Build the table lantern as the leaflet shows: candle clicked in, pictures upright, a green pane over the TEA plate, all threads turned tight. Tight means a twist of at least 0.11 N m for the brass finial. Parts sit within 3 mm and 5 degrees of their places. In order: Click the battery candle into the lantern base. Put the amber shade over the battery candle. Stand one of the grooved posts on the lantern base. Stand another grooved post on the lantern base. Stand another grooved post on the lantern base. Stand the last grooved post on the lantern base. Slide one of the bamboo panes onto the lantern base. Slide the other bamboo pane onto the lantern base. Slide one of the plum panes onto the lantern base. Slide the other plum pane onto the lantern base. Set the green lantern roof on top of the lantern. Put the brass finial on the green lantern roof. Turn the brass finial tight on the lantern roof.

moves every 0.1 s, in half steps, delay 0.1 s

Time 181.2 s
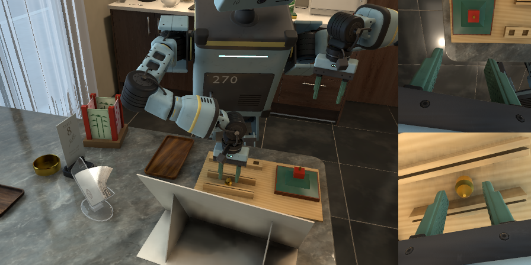C532 R527686467500600499403500524046e455604468 L596607473500600500411500545056e664561509

R500518500
hold
hold
hold
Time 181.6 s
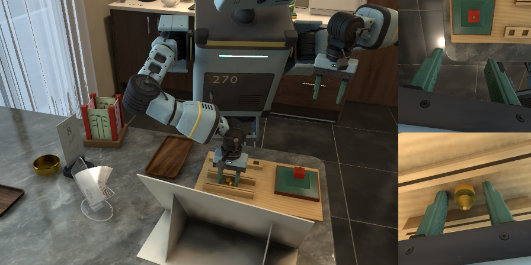C532 R527689467500600499403500524046e456604468 L596607473500600500411500545056e664561509

R500500500500500500460
R500500500500500500460
R500500500500500500462
hold
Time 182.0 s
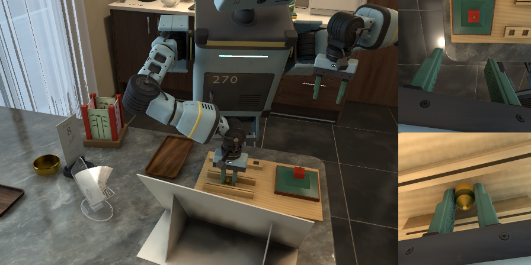C532 R527689467500600499403500524025e456604468 L596607473500600500411500545056e664561509

hold
hold
R500490500 L497510501
R500470500 L495530502500496500500
R494446499500496500500 L492558503500494500500
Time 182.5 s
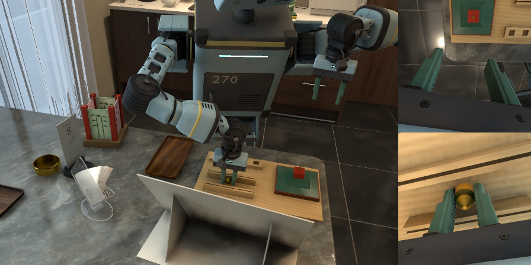C532 R527688467500600499403500524025e456604468 L595608473500600500410500545056e664561509

R478426500500490500500 L491584505500492500500
R460410501501482498500e449438509 L488602506500488500500e502534481
R446402501502474501500e437430517 L486614507500488500500e498536477
R439400502502470501500e433434526 L486620507500488500500e493540472
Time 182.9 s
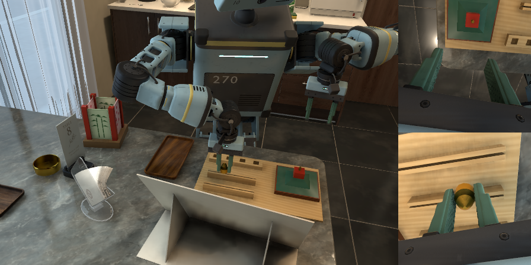C532 R520668467501600499401501511025e445590470 L593631474500600500407500537056e664569504

R437400503502470501500e426440534 L486620507500488500500e491544467
R437400503502470501500e430444540 L486614507499488502500e488548470
R437400501502470501500e435450544 L488604507499488502500e487546472
R436400500502470501500e439452549 L490586506500490500500
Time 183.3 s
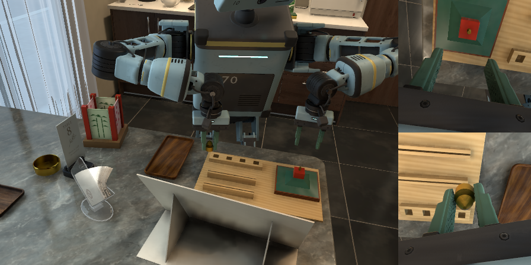C532 R506646468501600500401501489025e429578479 L590656475500600501404500528056e661579497

R436400500502468501500 L494560504498494499500
R437398501500468500500 L495536502497496501500
R437400503502470501500
R439404502501472503500 L500502500500500500500
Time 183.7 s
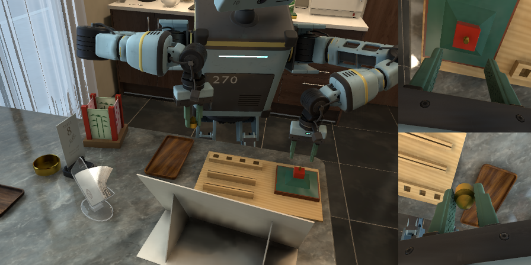C532 R492623468501600500406501466025e417571491 L588665476500600500403500525056e659583494

R445414500502474501500
R456432499500478500500
R469450501500484500500e486484524
R482470500
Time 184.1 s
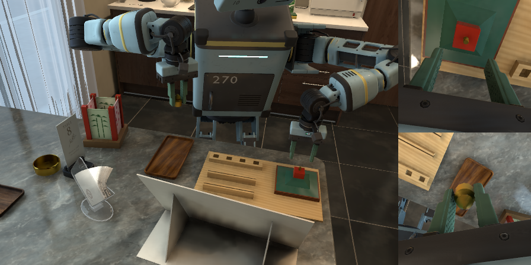C532 R482608468501600500413501451025e411568498 L588665476500600500403500525056e659583494

R492488498502496501500
R498498499
R500500500500500500500
hold
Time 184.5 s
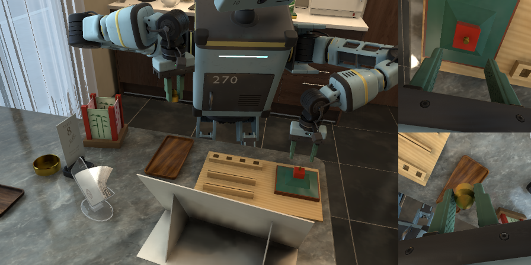C532 R481607468501600501414501450025e411567499 L589665476500600500403500525056e659583494

L499508493
L498522481
L498540477
L499556484
